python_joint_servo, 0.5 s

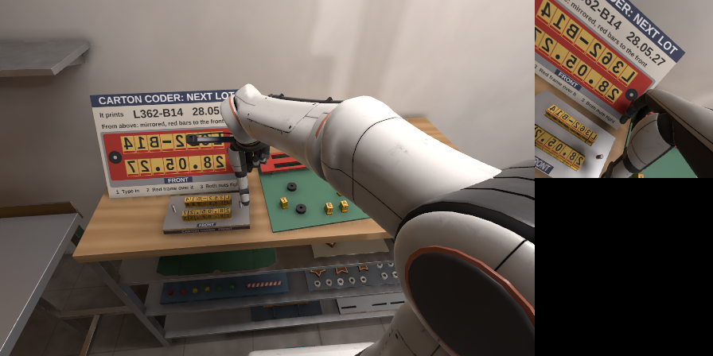R joints -22 -2 113 -29 47 17, 562 181 85, -9 -1 -100, 100 4 -9, 88, tips 22 -13 176, 30 107 178, 6 85 145, -14 57 94, -31 56 87. Torso joints 381. Base. Camera 23 152 593, 73 -5 -68, -7 -100 0
arm.servo_j([-0.382, -0.042, 1.976, -0.505, 0.812, 0.305])
arm.gripper.move(0.088)
arm.move_thumb(0.022, -0.013, 0.176)
arm.move_index(0.030, 0.107, 0.178)
arm.move_middle(0.006, 0.085, 0.145)
arm.move_ring(-0.014, 0.057, 0.094)
arm.move_little(-0.031, 0.056, 0.087)
torso.move(0.381)
base.move(0.000, 0.000, 0.000)

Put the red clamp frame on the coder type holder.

arm.servo_j([-0.136, 0.010, 1.911, -0.249, 0.711, -0.089])
arm.gripper.move(0.089)
arm.move_middle(0.007, 0.089, 0.153)
arm.move_little(-0.031, 0.055, 0.087)
